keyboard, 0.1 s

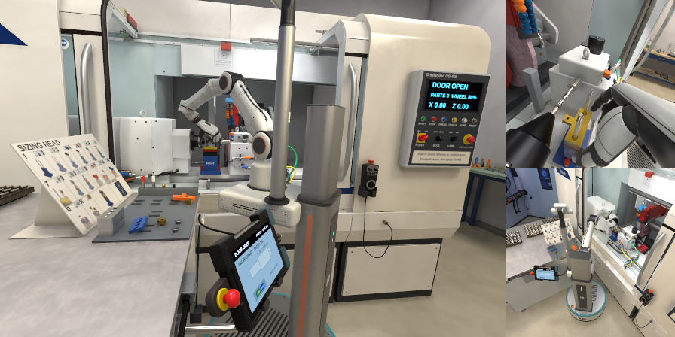R -272 186 1597, -5 93 35, 99 1 13, 69, tips 21 4 177, 21 128 178, 9 62 105, -14 58 90, -30 56 82. Base. Camera 1273, 1 20 98, 100 -4 0

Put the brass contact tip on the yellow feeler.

> d2 r4 s18
